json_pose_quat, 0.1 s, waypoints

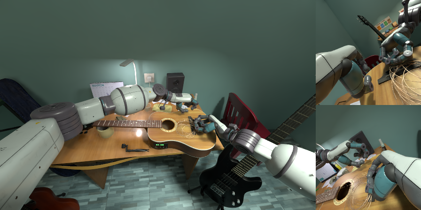R 645 -265 111, 32 83 -45, 93 -37 -3, 0, tips 23 50 132, 29 66 135, 9 57 76. L 749 -269 130, 0 -50 -86, 1 86 -50, 5, tips 24 -40 133, 27 -76 135, 8 -54 93. Base. Head -6 40. Camera 225 -8 636, 76 -8 -64, -10 -99 0
{"right": {"position": [0.645, -0.265, 0.111], "rotation": [0.304, -0.710, -0.471, -0.426], "gripper": 0.000, "thumb": [0.023, 0.050, 0.132], "index": [0.029, 0.066, 0.135], "middle": [0.009, 0.057, 0.076]}, "left": {"position": [0.749, -0.269, 0.130], "rotation": [0.001, -0.003, -0.966, 0.260], "gripper": 0.005, "thumb": [0.024, -0.040, 0.133], "index": [0.027, -0.076, 0.135], "middle": [0.008, -0.054, 0.093]}, "base": [0.000, 0.000, 0.000], "head": [-0.100, 0.700]}

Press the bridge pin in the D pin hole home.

{"right": {"position": [0.646, -0.265, 0.105], "rotation": [0.303, -0.709, -0.472, -0.427], "thumb": [0.024, 0.049, 0.132], "index": [0.029, 0.067, 0.135], "middle": [0.009, 0.055, 0.082]}, "left": {"position": [0.749, -0.270, 0.130], "rotation": [0.005, -0.002, -0.966, 0.258], "gripper": 0.004, "thumb": [0.024, -0.041, 0.133]}, "base": [0.000, 0.000, -0.001], "head": [-0.113, 0.700]}
